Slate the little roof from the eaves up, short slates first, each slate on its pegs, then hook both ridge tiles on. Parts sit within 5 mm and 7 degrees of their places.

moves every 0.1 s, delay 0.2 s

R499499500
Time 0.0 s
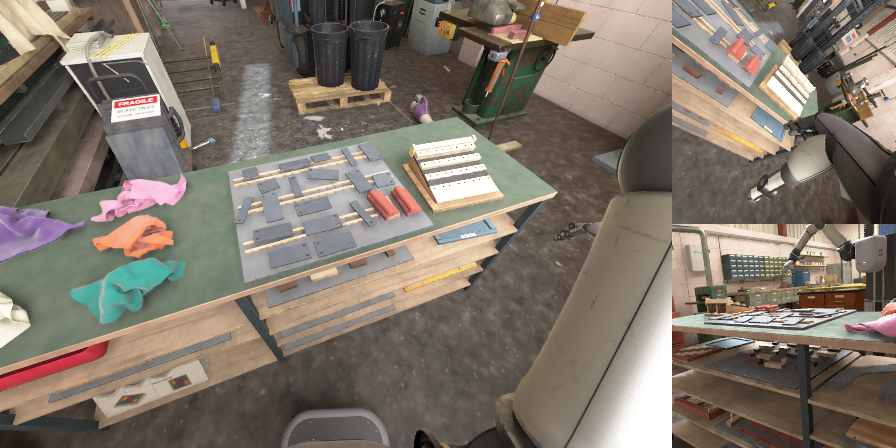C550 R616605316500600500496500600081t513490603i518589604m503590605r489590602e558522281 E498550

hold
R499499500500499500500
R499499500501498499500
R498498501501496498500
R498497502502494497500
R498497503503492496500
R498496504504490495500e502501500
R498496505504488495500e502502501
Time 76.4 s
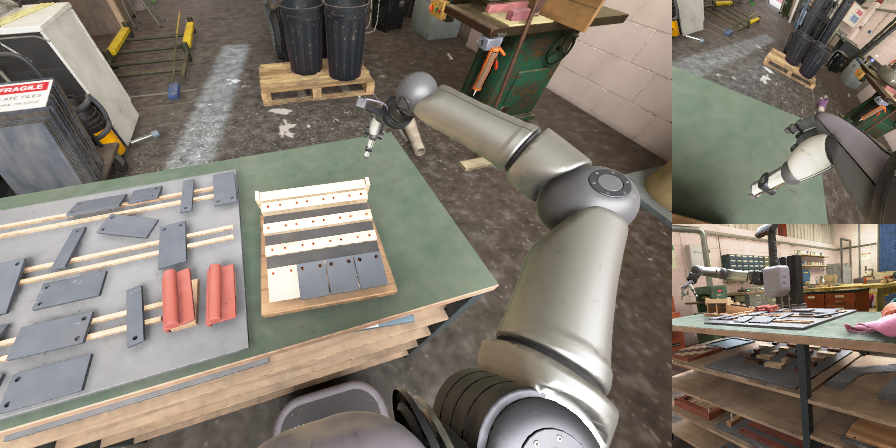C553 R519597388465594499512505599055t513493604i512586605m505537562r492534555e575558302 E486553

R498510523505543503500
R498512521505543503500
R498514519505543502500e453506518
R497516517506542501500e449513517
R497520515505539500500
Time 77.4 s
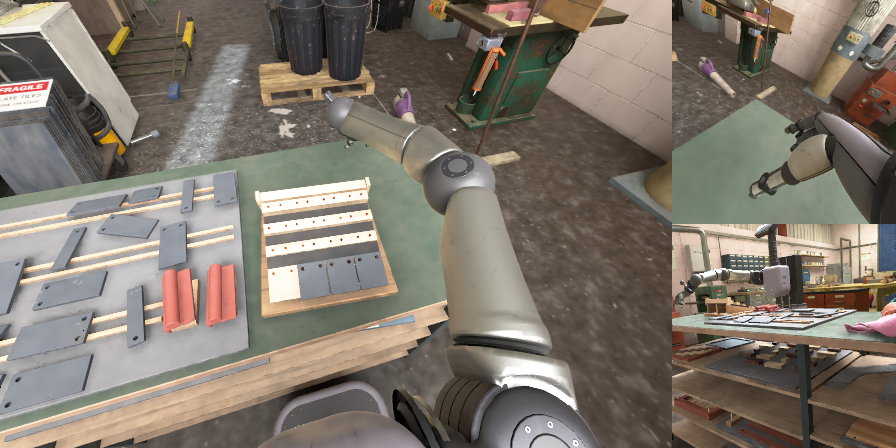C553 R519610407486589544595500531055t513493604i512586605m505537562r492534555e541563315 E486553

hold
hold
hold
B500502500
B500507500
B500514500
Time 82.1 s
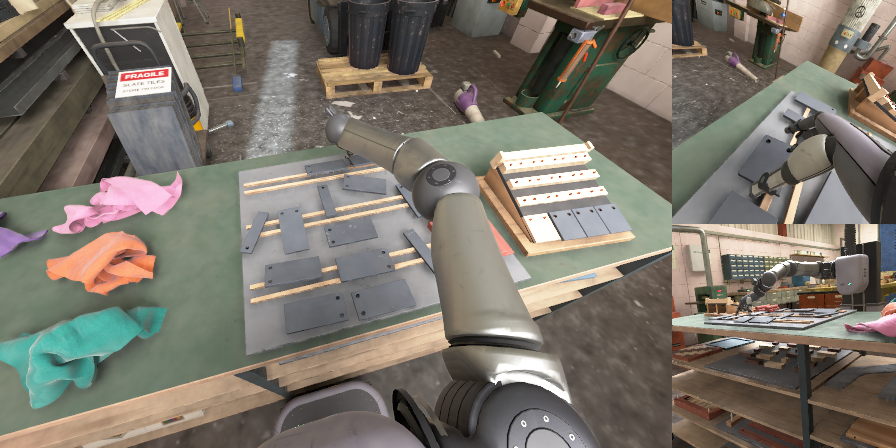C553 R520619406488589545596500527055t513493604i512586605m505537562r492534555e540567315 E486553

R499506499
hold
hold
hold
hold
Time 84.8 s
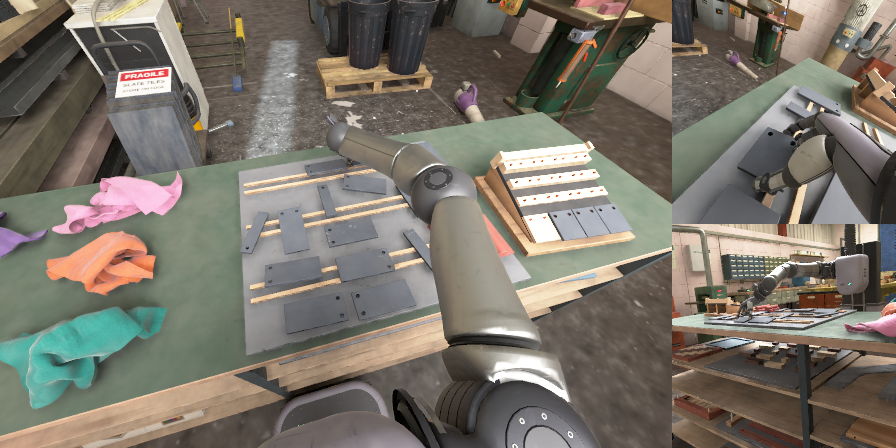C553 R520623406488589545596500527046t512499605i512579605m505537556r492534550e540569315 E486553

R508484486502489499500m500501498r500501498
R512483480503482498500e552480489
R515484475504475498500e564483482
R518486469506470498500
R522487464507466498500r500501499
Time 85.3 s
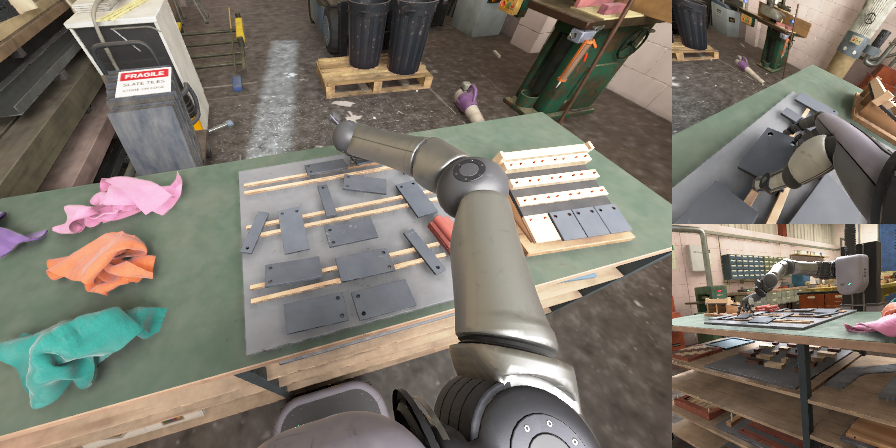C553 R523619402484588545593498537047t512499605i512579605m505538553r492535548e550563313 E486553

R524487457507463499500
R526488452507462499500
R528488449507462500500
R530489447507462501500
R531490446507463502500
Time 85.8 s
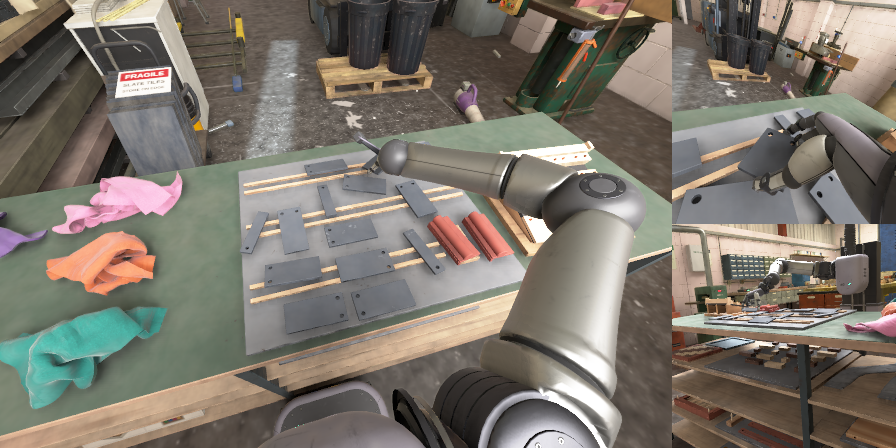C553 R532613388466585541565490575047t512499605i512579605m505538553r492536546e581560298 E486553

R530490447507464502500
R528491451507467503500
R526491455506470503500
R529491453506472504500
R533490446505473504500
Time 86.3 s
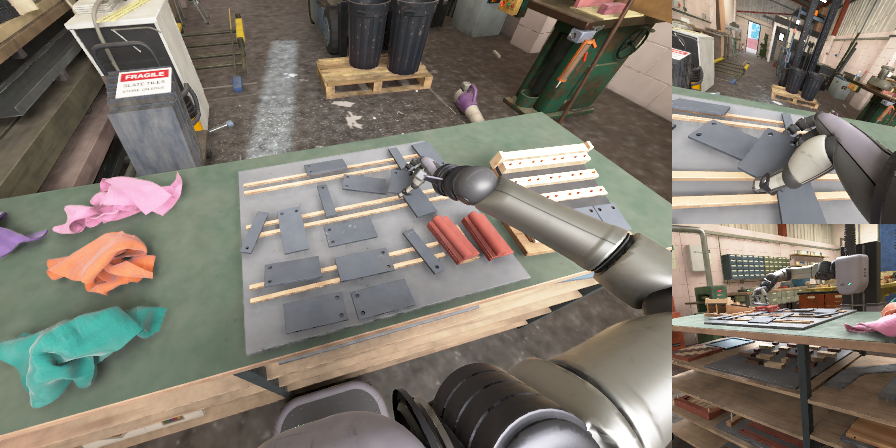C553 R545609364445580524516482597047t512499605i512579605m505538553r492536546e604577264 E486553

R537490438504478504500
R537490433503485503500
R535492436
R531494442500496500500
R525498455
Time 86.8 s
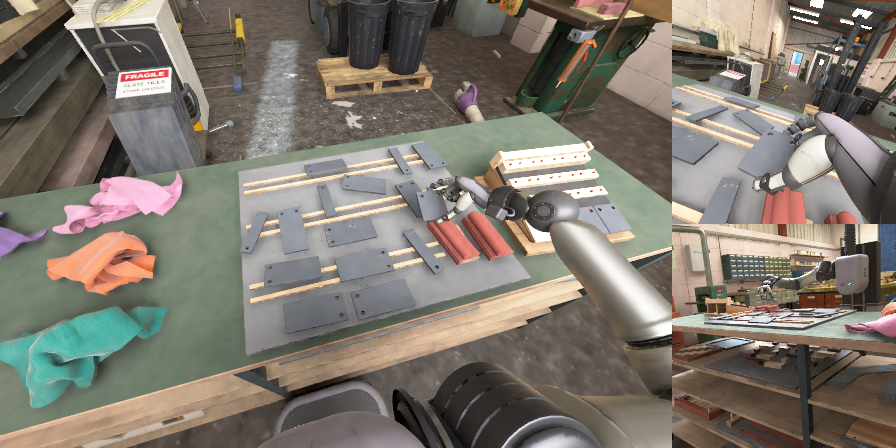C553 R557606343437577512488476596047t512499605i512579605m505538553r492536546e604591244 E486553

R518502468
R511503482
hold
R501500497
hold
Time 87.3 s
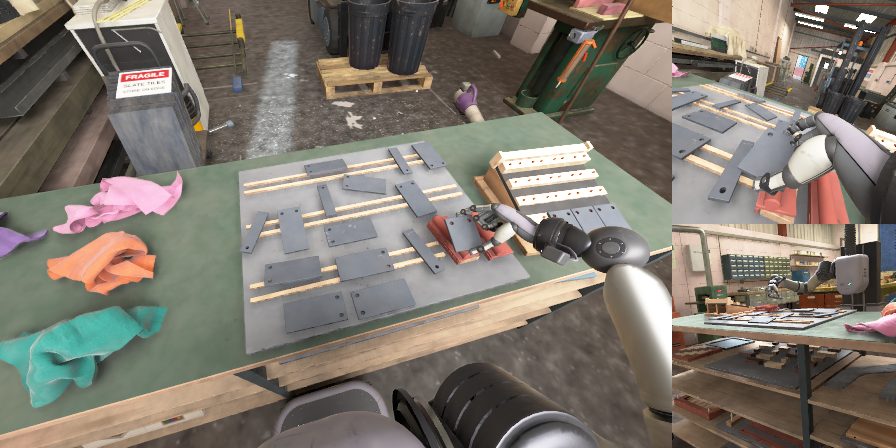C553 R567605325436576510485475596047t512499605i512579605m505538553r492536546e599598227 E486553

hold
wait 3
R498500502
hold
hold
R499500501
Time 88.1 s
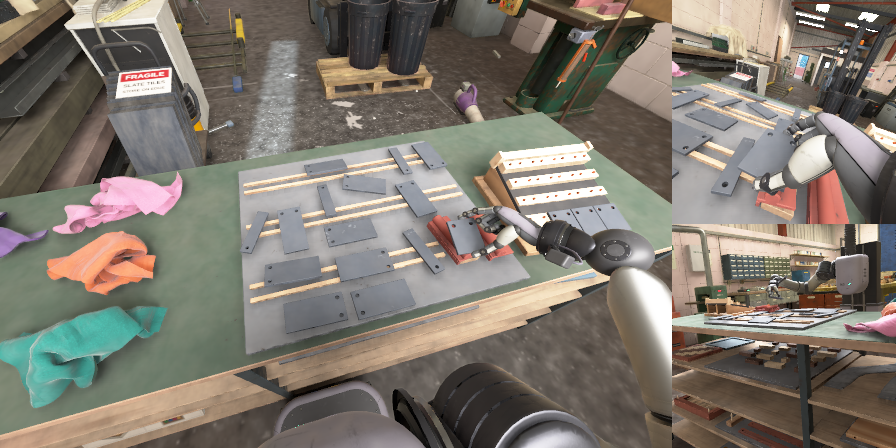C553 R568605324436577509485476596047t512499605i512579605m505538553r492536546e599598227 E486553

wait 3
B500497500
B500488500
B499475501
B498462501
B498450502
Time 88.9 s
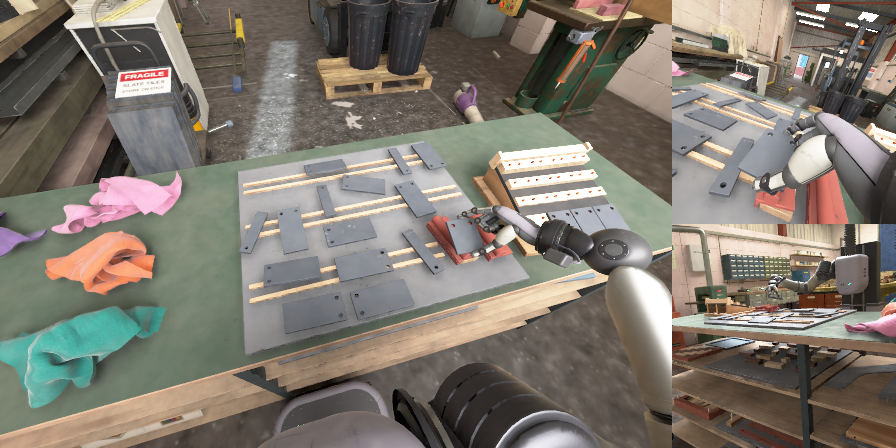C552 R568605325437577509485476596047t512499605i512579605m505538553r492536546e602598228 E486553

B498442502
B498437502
B498436502
B498439502
B498445501
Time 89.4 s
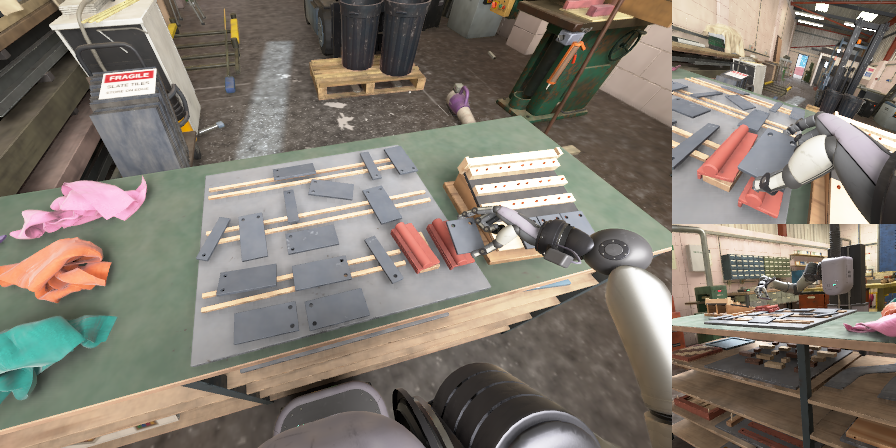C553 R568606324436577509485476596047t512499605i512579605m505538553r492536546e599598227 E486553

B498453501
B499464501
B499478501
hold
hold
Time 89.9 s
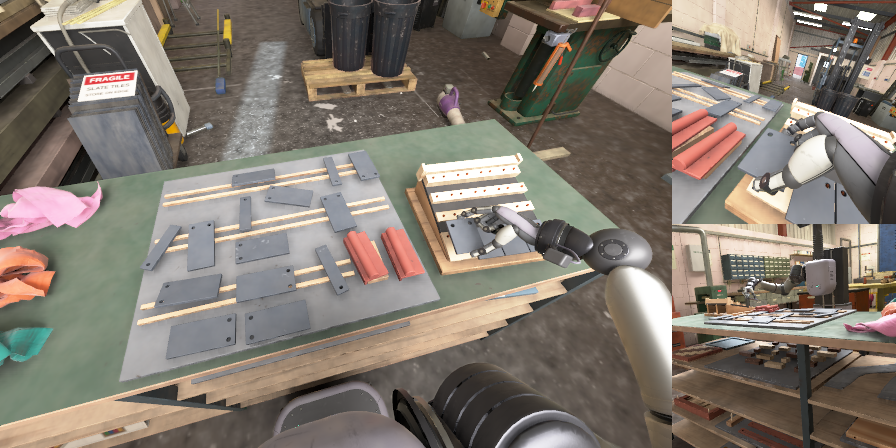C553 R567606324436576509485476596047t512499605i512579605m505538553r492536546e598598227 E486553

hold
hold
hold
hold
hold
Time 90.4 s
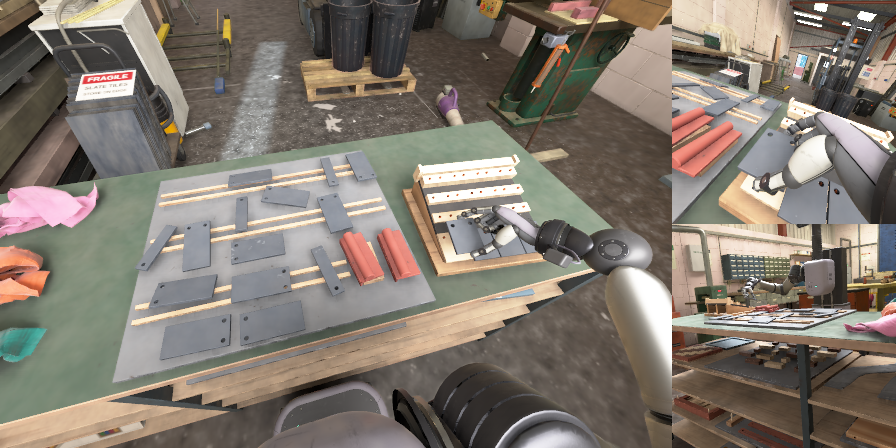C553 R568606324436577509485476596047t512499605i512579605m505538553r492536546e600598227 E486553

R498501500
R499509499500499503500
R498519498499499507500
R498526500499499507500
R498527502
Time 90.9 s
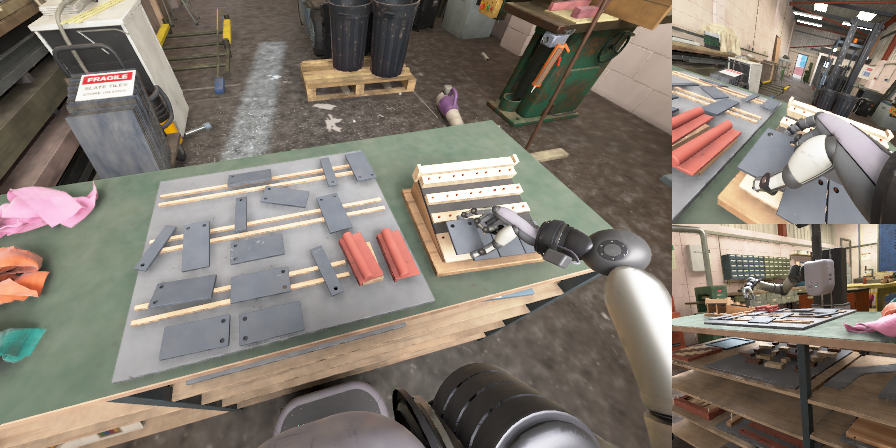C553 R567606324436576509485476596047t512499605i512579605m505538553r492536546e599599227 E486553

R499521503
R499515503
R499509502
R500505502
R500502501
